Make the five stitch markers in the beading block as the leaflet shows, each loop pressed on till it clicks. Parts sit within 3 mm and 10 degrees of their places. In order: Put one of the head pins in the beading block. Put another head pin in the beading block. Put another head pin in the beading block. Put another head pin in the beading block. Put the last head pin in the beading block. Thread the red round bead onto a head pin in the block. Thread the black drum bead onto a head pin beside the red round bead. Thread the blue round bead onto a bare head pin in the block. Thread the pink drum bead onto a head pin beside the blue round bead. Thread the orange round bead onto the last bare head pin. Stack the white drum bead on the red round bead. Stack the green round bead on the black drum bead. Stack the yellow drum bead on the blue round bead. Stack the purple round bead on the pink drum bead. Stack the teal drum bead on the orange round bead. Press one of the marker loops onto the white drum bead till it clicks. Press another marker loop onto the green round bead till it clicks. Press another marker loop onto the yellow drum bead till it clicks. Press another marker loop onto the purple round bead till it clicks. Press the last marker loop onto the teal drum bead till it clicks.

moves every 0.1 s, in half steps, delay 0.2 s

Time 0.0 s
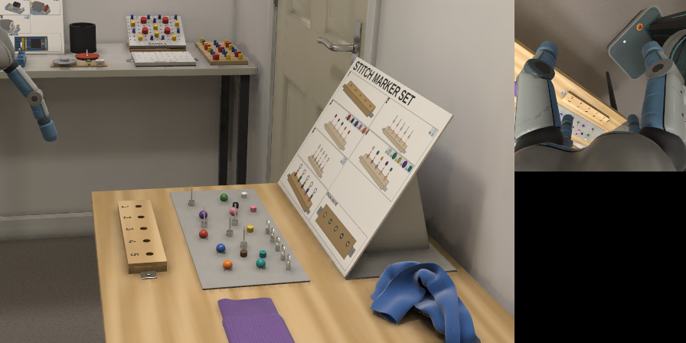C520 R405584515500600500482500598161t500407658i593500658m500593658r407500658e342527545

hold
B505500503
B518500509
B534501517
B544501523
B546501524
B540501520
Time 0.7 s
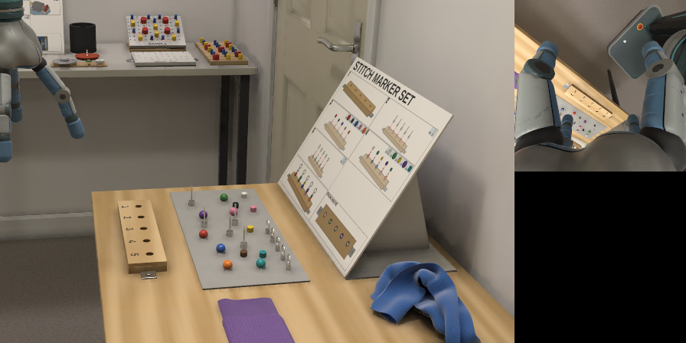C520 R421584522500600500477500597161t500407658i593500658m500593658r407500658e357527548

B527500514
B511500505
hold
hold
hold
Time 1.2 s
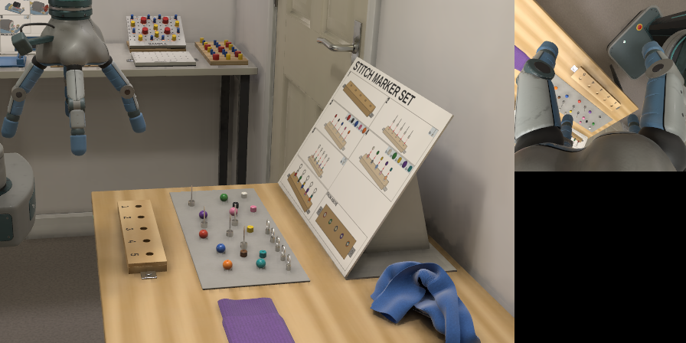C520 R435584528500600500473500596161t500407658i593500658m500593658r407500658e370527552

hold
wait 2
R501500502t500501500i499500500m500499500r501500500
R503500507500502500500t500512500i488500500m500488500r512500500
R508502514500506500500
R513506521500510500500t500511499i489500499m500489499r511500499e506508526
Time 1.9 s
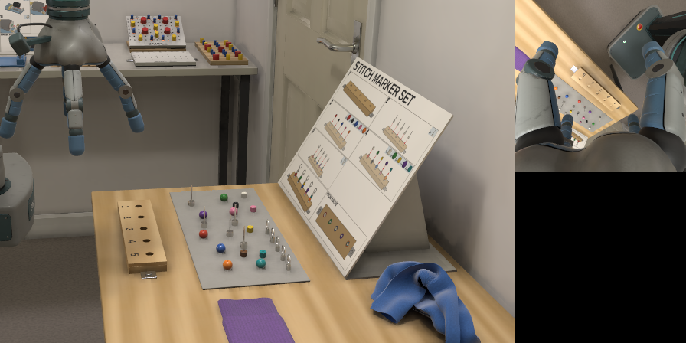C520 R435584528500600500473500596161t500408658i592500658m500592658r408500658e370527552

R516512528500512500500t500510499i490500499m500490499r510500499e513514547
R521518539500514500500t500512500i489500500m500489500r511500500e518518558
R523520545500514500500t500513500i488500500m500488500r512500500e519518555
R525522548500512500500t500513500i488500500m500488500r512500500e514514539
R524522546500512500500t500512500i488500500m500488500r512500500e510508520
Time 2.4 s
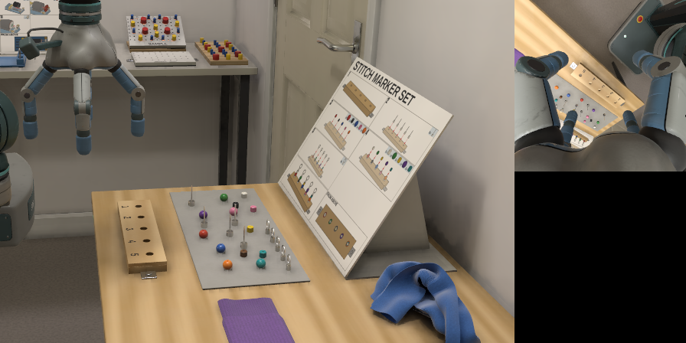C520 R439588535500600500483500599127t500428657i574500658m500574658r426500658e373530562

R523524545500514500500t500512500i488500500m500488500r512500500e508504510
R525526544500514500500t500512500i488500500m500488500r512500500
R526528546500514500500t500512500i488500500m500488500r512500500
R525528544500514500500t500512500i488500500m500488500r512500500
R525528544500512500500t500512500i488500500m500488500r512500500
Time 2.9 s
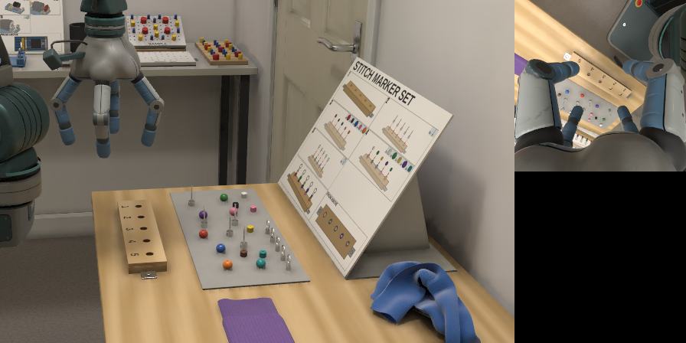C520 R446594547500600500496500600091t500447657i557500658m500557658r443500658e376531565

R525528544499512498500t500512500i488500500m500488500r512500500
R525528544499514498500t500512500i488500500m500488500r512500500
R523526545502514499500t500512500i488500500m500487500r513500500
R525528544502514499500t500512500i488500500m500487500r512500500
R525528544502512499500t500512500i487500500m500487500r513500500
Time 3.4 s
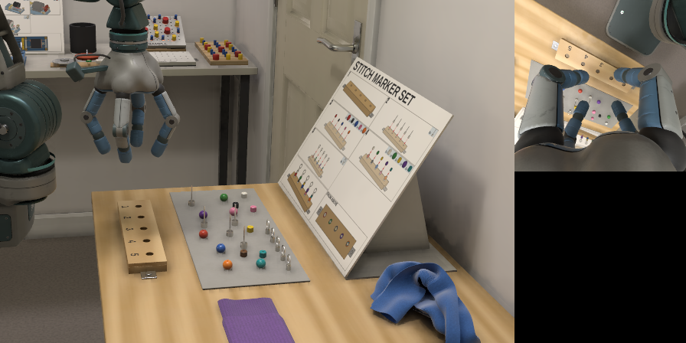C520 R452602559500600499508501600054t500466658i539500658m500539658r461500658e381531567

R523528545500512500500t500511500i487500500m500487500r513500500
R525528544500514500500t500505500i487500500m500488500r513500500
R525528544500514500500t500504500i494500500m500494500r506500500
R525528544502514499500t500501499i497500499m500497499r503500499e531492507
R525528544501514497500t500507497i493500496m500492496r507500496
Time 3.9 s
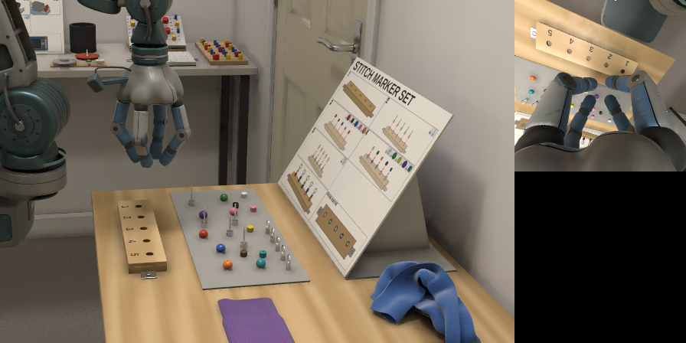C520 R459609571499600500521500598021t500481658i521500658m500521658r479500658e390529570

R524528542501512497500t500501500i499500500m500499500r501500500
R525528544500512500500t500504498i492500497m500492497r508500497
R525528544500514500500t500508496i486500493m500486493r514500493
R525528544500514500500t500498501i501500501m500501501r499500501
R522528543502514499500
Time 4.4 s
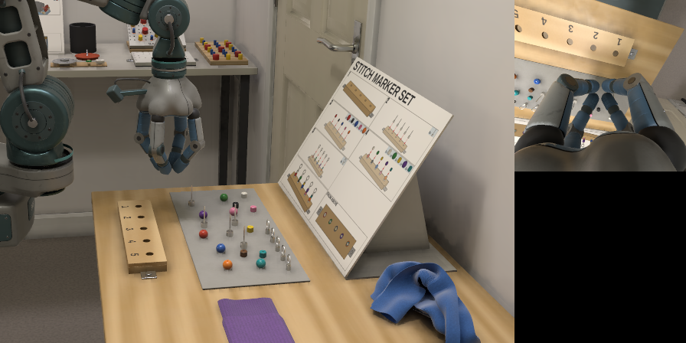C520 R465617582499600500533500594010t500486656i515500656m500514656r486500656e400527574

R522528541501512497500m500506503
R520526537501512497500
R517520530500512500500
R513512521500510500500
R506506510500506500500
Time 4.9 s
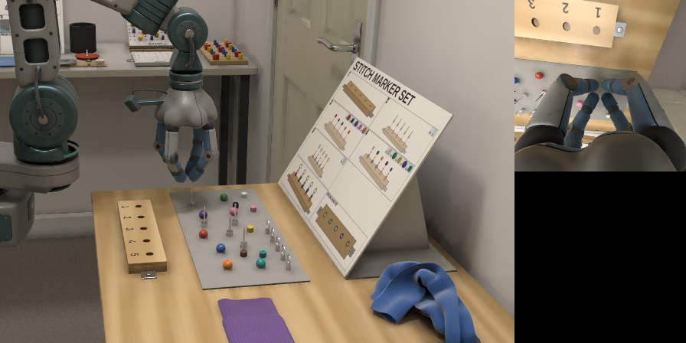C520 R471624593500600500544500590015t500483657i517500657m500517657r483500657e409526579

hold
hold
hold
R501512497
R505524496
R504528498
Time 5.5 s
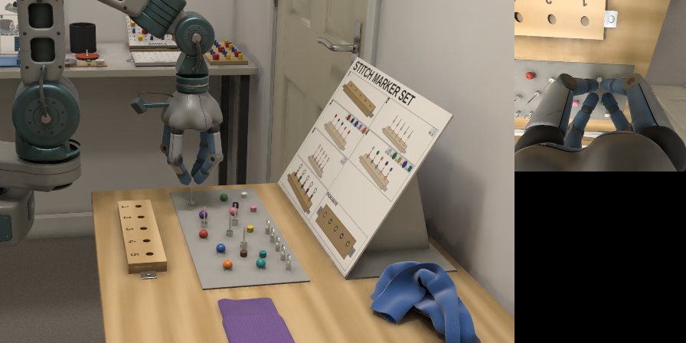C520 R473626595500600500548500588015t500483657i517500657m500517657r483500657e411526580

R502524499
R500518500
R500512500
hold
hold
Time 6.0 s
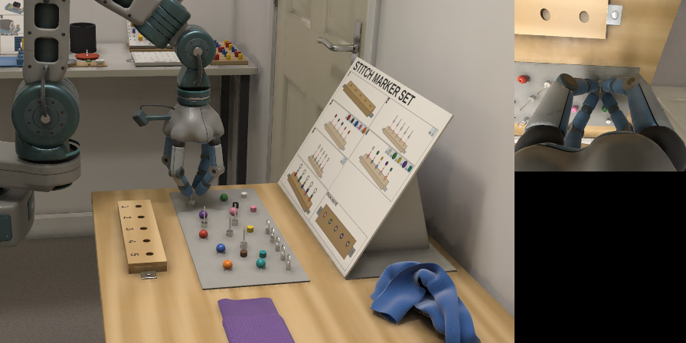C520 R473632595499600500547500588015t500483657i517500657m500517657r483500657e415527581

hold
Rt500504500i496500500m500496500r504500500
hold
Rt500505500i496500500m500496500r504500500
Rt500505500i496500500m500495500r504500500
Rt500505500i496500500r504500500
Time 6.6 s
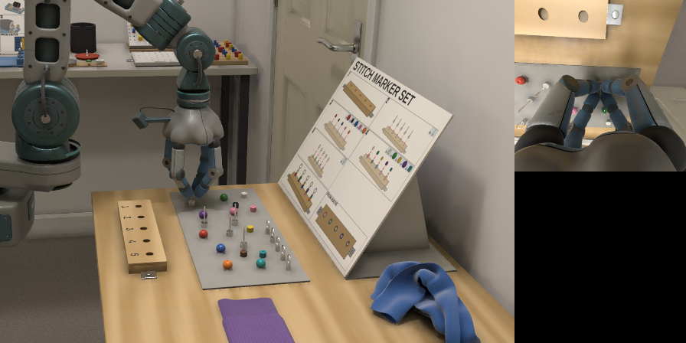C520 R473632595500600500547500588008t500487657i514500657m500514657r486500657e415527581

Rt500505500i495500500m500495500r505500500
Rt500506500i495500500m500494500r506500500
Rt500505499i494500499m500494499r507500499
Rt500506497i494500497m500494497r506500497
Rt500508496i491500496m500491496r509500496
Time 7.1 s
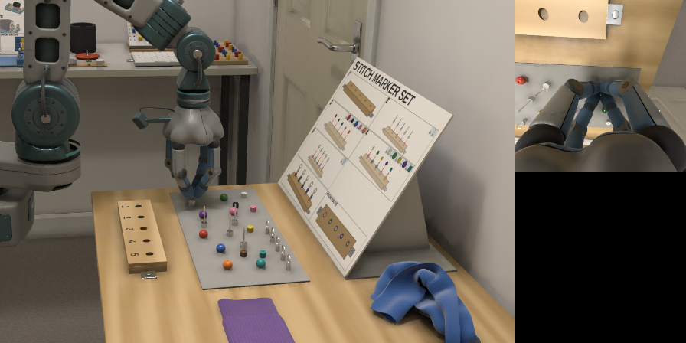C520 R473632595500600500547500588002t500490660i512500659m500511659r488500660e415527581

Rr509500495
Rt500509496i489500495m500488494r512500494
Rt500506497i493500497m500490495r509500496
Rt500506497i493500496
R497496497
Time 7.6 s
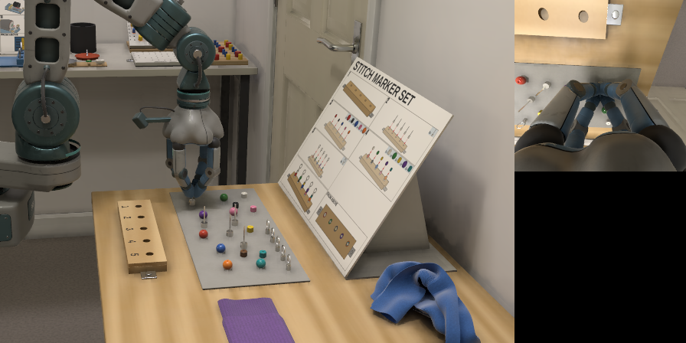C520 R473632595500600500547500588000t500493658i507500658m500509659r491500658e415527581

R489490494r509500495
R478484490
R466480482i493500496
R452478474i492500496m500489494
R439478467t500507497
